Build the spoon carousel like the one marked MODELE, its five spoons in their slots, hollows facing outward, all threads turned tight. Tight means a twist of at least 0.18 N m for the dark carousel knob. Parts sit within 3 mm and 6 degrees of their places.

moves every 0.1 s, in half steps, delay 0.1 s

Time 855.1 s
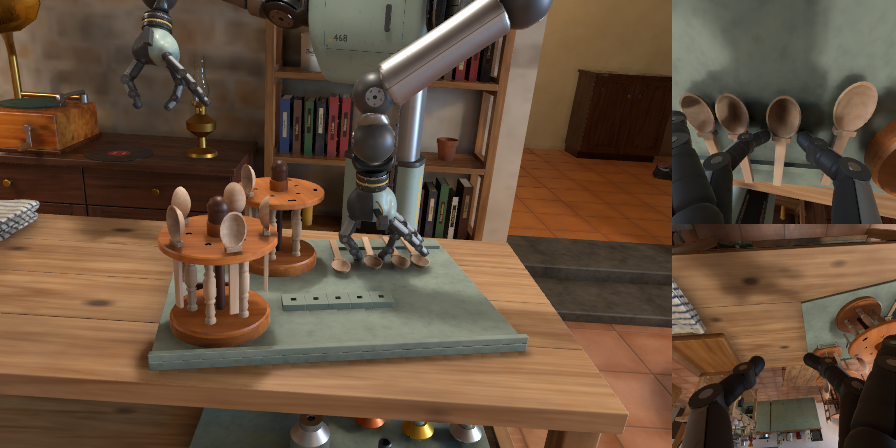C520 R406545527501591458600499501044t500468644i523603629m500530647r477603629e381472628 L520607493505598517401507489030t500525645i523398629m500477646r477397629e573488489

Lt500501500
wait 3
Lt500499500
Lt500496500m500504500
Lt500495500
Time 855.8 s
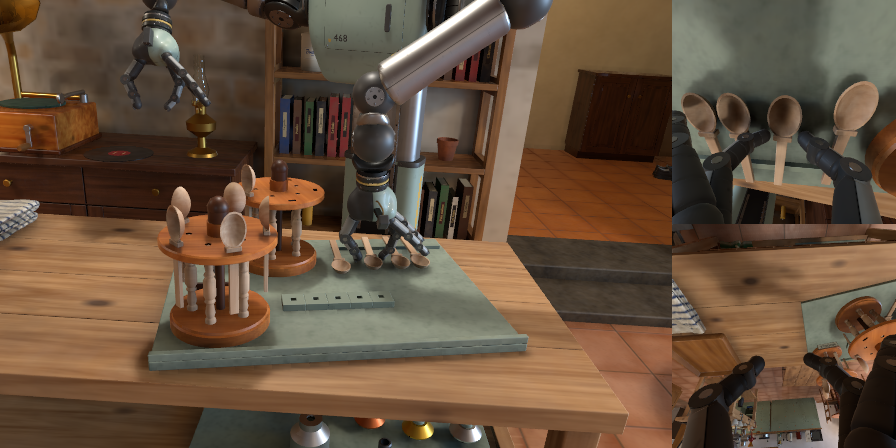C520 R406545527501591458600499501044t500468644i523603629m500530647r477603629e381472628 L521607493505598517401507489030t500524645i523398629m500477646r477397629e573488489

Lt500495500m500504500
Lt500495500m500504500
Lt500495500m500504500
Lm500504500
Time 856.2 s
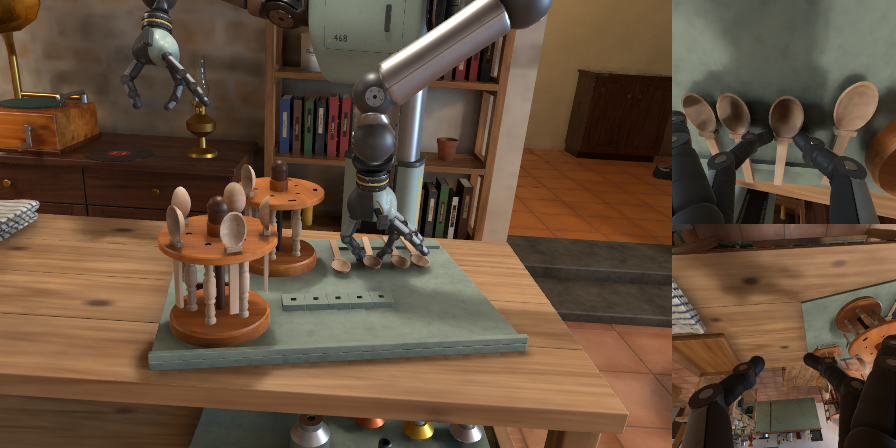C520 R406545527501591458600499501044t500468644i523603629m500530647r477603629e381472628 L521607493505598517401507489020t500519645i523398629m500482647r477397629e573488489

Lt500499499m500502499r500501501
Lt500496498i500503502m500507497r500503503
L502500502t500493497i500506505m500512495r500506505
Li500506505m500511496r500506505
L502496502i500506505r500506505
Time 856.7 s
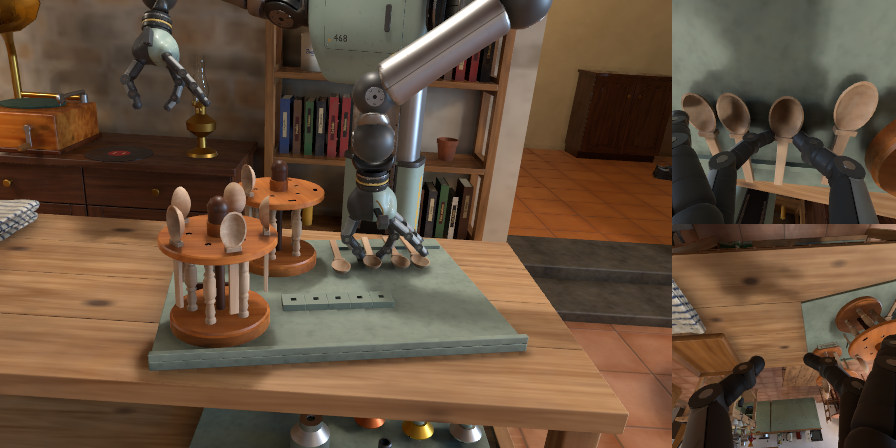C520 R406545527501591458600499501044t500468644i523603629m500530647r477603629e381472628 L521607493505598517401507489018t500518645i523401632m500483646r477401632e573488489

L502490502i500506505r500506505
L502482502i500507505r500506505
L502476502i500507504r500507505
L502476500i500506504
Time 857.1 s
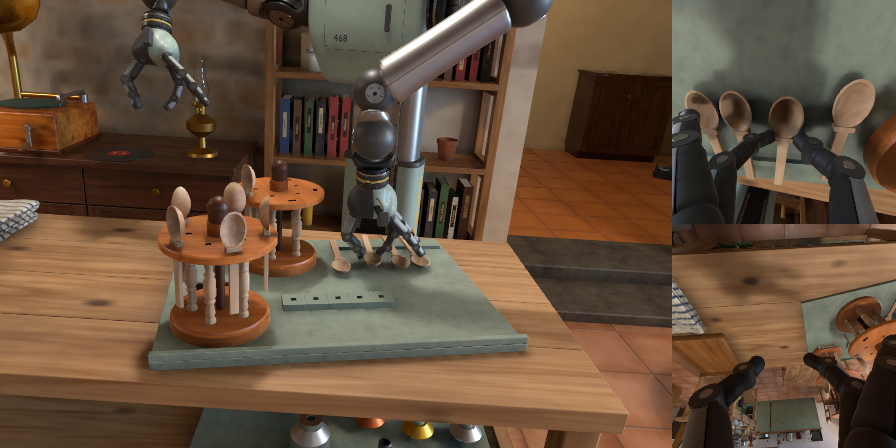C520 R406545527501591458600499501044t500468644i523603629m500530647r477603629e381472628 L520604493505598517401507489018t500518645i523408638m500483646r477407637e574486489

L504478500i500507504
L504484502i500507504r500502501
L502492502i500505503r500502501
Li500504502r500503502
